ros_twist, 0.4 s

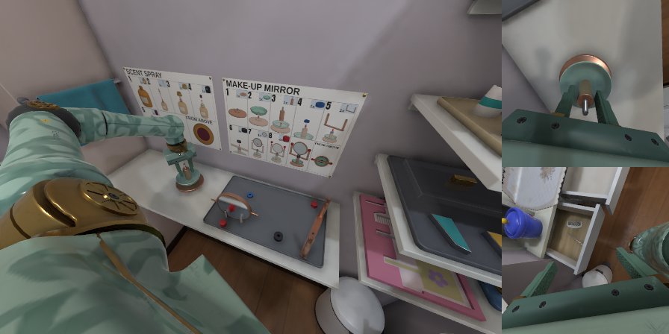R 262 -271 954, -4 -54 -84, -75 57 -33, 110. L 317 620 970, 0 1 -100, -97 25 0, 36. Base. Head 42 41. Camera 106 57 1455, 56 51 -65, 67 -74 0

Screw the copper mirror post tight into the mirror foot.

right_twist: {linear: {x: 0.000, y: 0.000, z: 0.000}, angular: {x: 0.00, y: 0.00, z: 0.00}}
right_gripper: {position: 0.110}
left_twist: {linear: {x: -0.001, y: -0.001, z: 0.001}, angular: {x: -0.01, y: -0.01, z: 1.96}}
left_gripper: {position: 0.036}
cmd_vel: {linear: {x: 0.000, y: 0.000}, angular: {z: 0.000}}
head: {pan: 0.00, tilt: 0.00}
